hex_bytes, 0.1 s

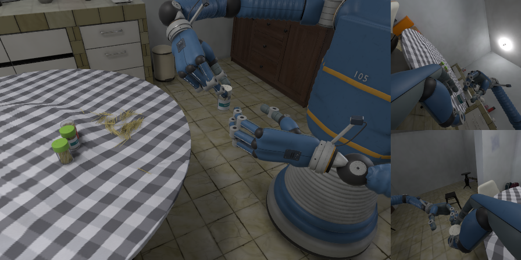R 92 387 740, 67 72 -14, -20 -1 -98, 22, tips 29 44 198, 28 110 199, 11 72 101, -19 69 90. L 180 434 658, -32 0 95, 95 0 32, 70, tips 27 -26 198, 37 -123 200, 7 -123 200, -22 -124 194. Camera 625, 0 61 79, 100 0 0

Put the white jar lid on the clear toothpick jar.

85B7B384B8C57EF722F4C8008008008008008008008008008008008008008007FF8008008008AD800800800800800800800800800800800800
